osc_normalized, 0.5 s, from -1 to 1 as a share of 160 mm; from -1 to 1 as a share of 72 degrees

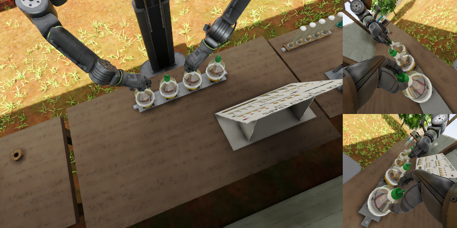R 503 -235 154, 0 0 -100, 7 100 0, 52, tips 12 6 104, 20 72 105, 5 72 105, -8 33 55, -18 32 50. L 503 15 153, -1 0 -100, -7 100 0, 19, tips 14 -24 104, 19 -56 105, 5 -55 105, -8 -36 47, -18 -35 43. Base. Camera 957 -201 841, -38 6 -92, 35 93 -8

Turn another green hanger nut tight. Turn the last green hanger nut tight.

[0.000, 0.000, 0.000, 0.000, 0.000, 0.000, -0.30, 0.000, 0.000, 0.000, 0.000, 0.000, 0.000, 0.000, 0.000, 0.000, 0.000, 0.000, 0.000, 0.000, 0.000, 0.000, -0.002, 0.000, 0.002, -0.001, 0.001, -0.107, 0.90, 0.000, -0.006, -0.006, -0.001, 0.006, -0.003, 0.000, 0.000, 0.000, 0.000, 0.000, 0.000, 0.000, 0.000, 0.000, 0.000, 0.000, 0.000]
